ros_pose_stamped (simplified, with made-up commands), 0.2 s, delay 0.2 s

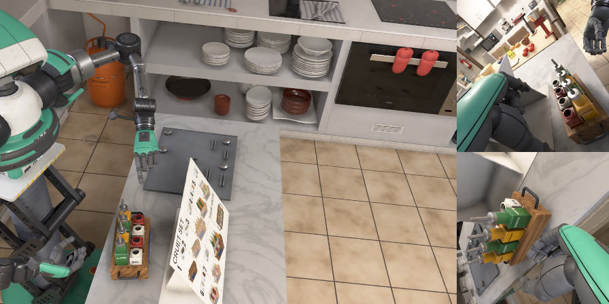R 323 -194 139, -2 100 -7, 68 -4 -74, 30, tips 15 24 125, 21 70 125, 4 69 125, -12 70 122, -28 72 109. L 405 76 236, 15 -27 -95, -42 85 -31, 70, tips 15 11 123, 15 -105 124, 6 -44 75, -10 -41 66, -22 -39 60. Base. Camera 917 -818 1232, -19 73 -66, 94 32 9
right_pose: {position: {x: 0.3226, y: -0.1941, z: 0.1392}, orientation: {x: -0.680, y: -0.272, z: -0.241, w: 0.637}}
right_gripper: {position: 0.0302}
right_thumb: {thumb_x: 0.0147, thumb_y: 0.0242, thumb_z: 0.1245}
right_index: {index_x: 0.0210, index_y: 0.0695, index_z: 0.1255}
right_middle: {middle_x: 0.0041, middle_y: 0.0693, middle_z: 0.1253}
right_ring: {ring_x: -0.0124, ring_y: 0.0698, ring_z: 0.1217}
right_little: {little_x: -0.0276, little_y: 0.0720, little_z: 0.1090}
left_pose: {position: {x: 0.4047, y: 0.0760, z: 0.2363}, orientation: {x: -0.223, y: 0.962, z: -0.152, w: 0.043}}
left_gripper: {position: 0.0697}
left_thumb: {thumb_x: 0.0151, thumb_y: 0.0105, thumb_z: 0.1235}
left_index: {index_x: 0.0153, index_y: -0.1046, index_z: 0.1241}
left_middle: {middle_x: 0.0059, middle_y: -0.0437, middle_z: 0.0746}
left_ring: {ring_x: -0.0103, ring_y: -0.0405, ring_z: 0.0660}
left_little: {little_x: -0.0217, little_y: -0.0387, little_z: 0.0598}
base: {forward: 0.0000, left: 0.0000, turn_left: 0.000}

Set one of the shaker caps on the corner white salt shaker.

right_gripper: {position: 0.0303}
right_thumb: {thumb_x: 0.0151, thumb_y: 0.0237, thumb_z: 0.1245}
right_middle: {middle_x: 0.0041, middle_y: 0.0692, middle_z: 0.1254}
right_ring: {ring_x: -0.0125, ring_y: 0.0698, ring_z: 0.1218}
right_little: {little_x: -0.0275, little_y: 0.0714, little_z: 0.1089}
left_pose: {position: {x: 0.3853, y: 0.1473, z: 0.2091}, orientation: {x: -0.253, y: 0.959, z: -0.123, w: 0.037}}
left_gripper: {position: 0.0402}
left_thumb: {thumb_x: 0.0151, thumb_y: -0.0118, thumb_z: 0.1243}
left_index: {index_x: 0.0153, index_y: -0.0845, index_z: 0.1253}
left_middle: {middle_x: 0.0059, middle_y: -0.0438, middle_z: 0.0740}
left_ring: {ring_x: -0.0103, ring_y: -0.0405, ring_z: 0.0653}
left_little: {little_x: -0.0214, little_y: -0.0387, little_z: 0.0598}
